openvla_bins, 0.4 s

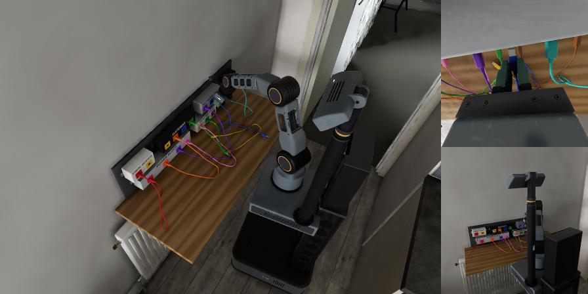R -14 -237 1548, -36 42 83, 53 -64 55, 14. Base. Camera 2099, 0 -65 -76

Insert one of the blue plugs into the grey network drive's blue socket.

122 125 131 130 127 129 0 128 128 128
